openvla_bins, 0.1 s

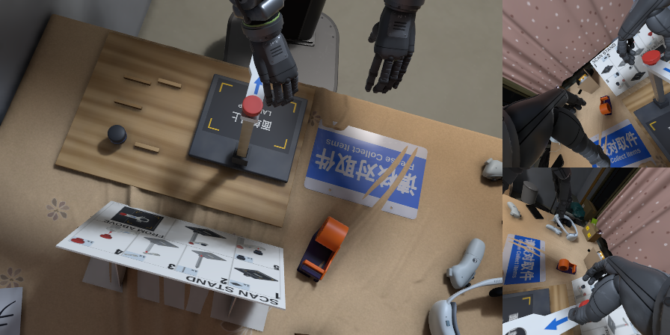R 45 -152 886, -9 29 95, 51 84 -21, 49, tips 13 7 105, 18 68 105, 3 70 105, -11 69 102, -23 71 92. L 217 -188 887, -9 30 95, 8 -95 31, 81, tips 13 10 103, 18 -89 104, 3 -90 105, -11 -90 102, -24 -88 86. Base. Camera 1164, 9 -30 -95

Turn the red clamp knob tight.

120 135 131 128 123 117 144 128 130 128 128 128 128 128 128 128 128 128 128 128 128 128 128 128 128 128 128 128 255 128 128 128 128 128 128 128 128 128 128 128 128 128 128 128 128 128 128
